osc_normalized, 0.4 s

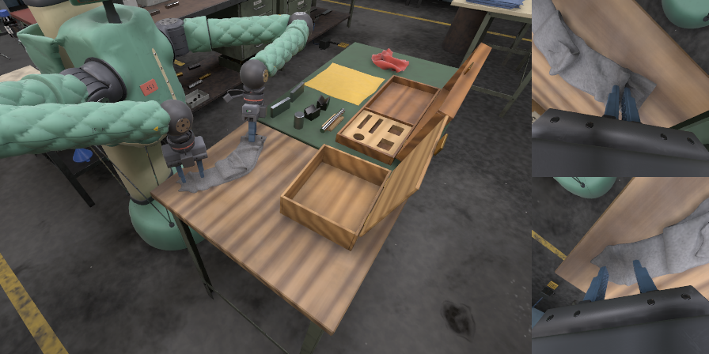R 479 -305 28, 0 0 -100, 73 69 0, 44. L 571 -68 21, 7 -33 -94, -18 92 -34, 7. Base. Camera 905 -749 635, -26 63 -73, 93 37 -1

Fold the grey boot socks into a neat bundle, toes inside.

[0.000, -0.001, -0.091, 0.000, 0.000, 0.000, 0.19, 0.001, 0.003, -0.001, 0.000, 0.000, 0.000, 0.92, -0.001, 0.000, -0.001]
